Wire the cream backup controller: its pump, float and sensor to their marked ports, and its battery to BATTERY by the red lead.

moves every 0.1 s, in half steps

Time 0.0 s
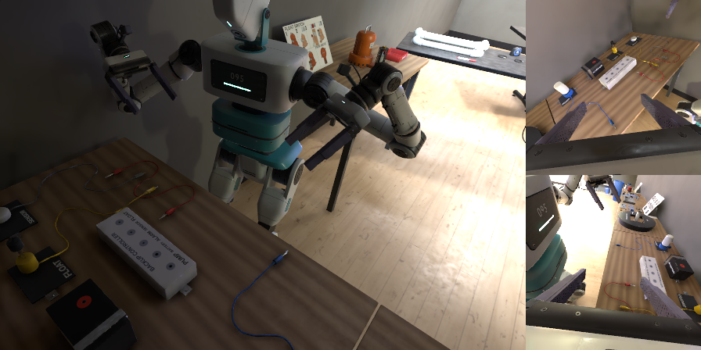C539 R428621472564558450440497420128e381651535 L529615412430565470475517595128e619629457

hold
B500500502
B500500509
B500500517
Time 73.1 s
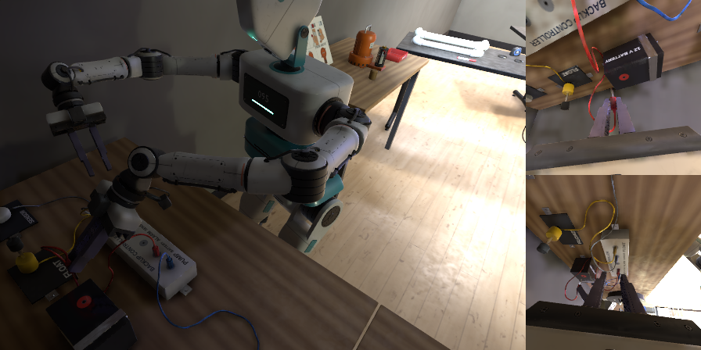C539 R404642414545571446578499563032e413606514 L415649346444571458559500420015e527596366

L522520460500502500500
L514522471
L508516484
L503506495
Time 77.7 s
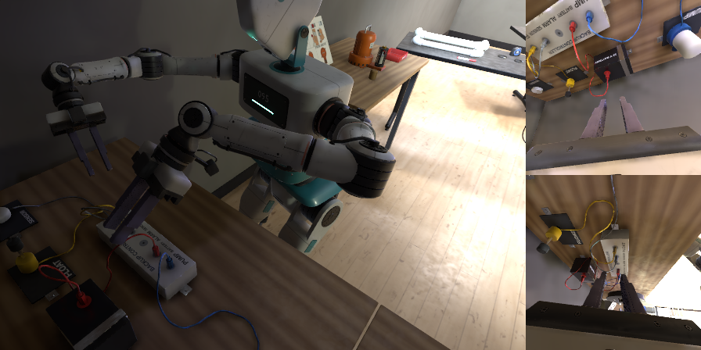C539 R404642414545571446578499563032e413607514 L440621349443571458559500419032e551584360

L512478501499500497500
hold
hold
hold
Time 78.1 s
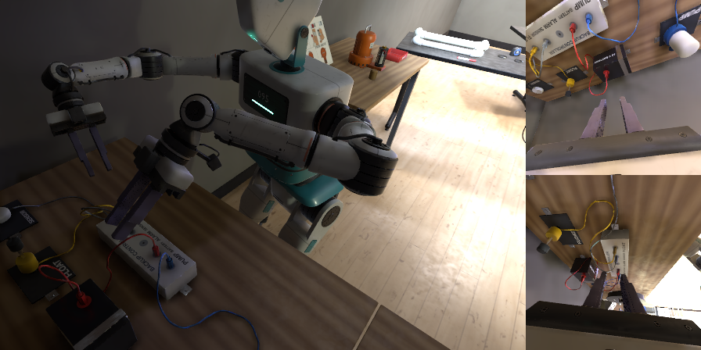C539 R404642414545571446578499563032e413607514 L441620349443571458559499419032e551583360

hold
hold
hold
hold
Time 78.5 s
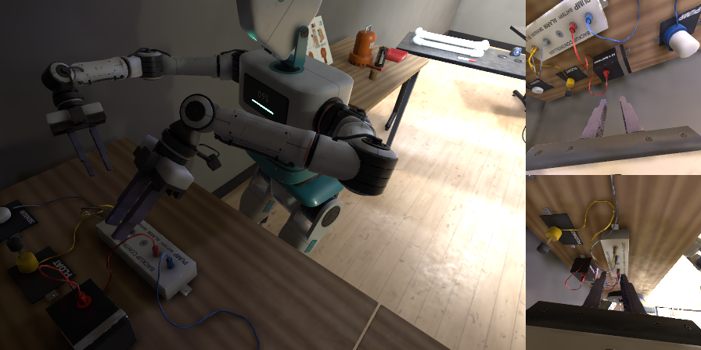C539 R404642414545571446578499563032e413606514 L441620349443571458559499419032e551583360

hold
hold
hold
hold
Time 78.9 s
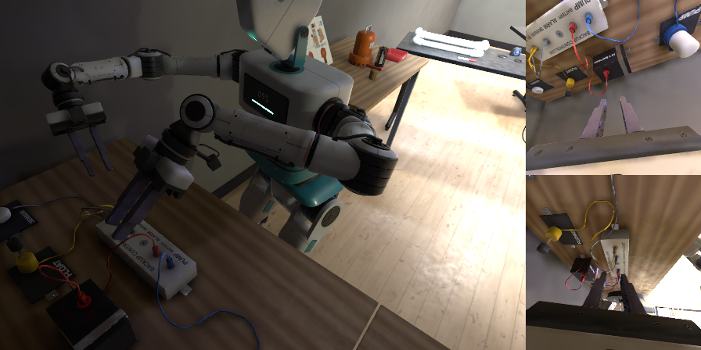C539 R404642414545571446578499563032e413606514 L441620349443571458559499419032e551583360

done
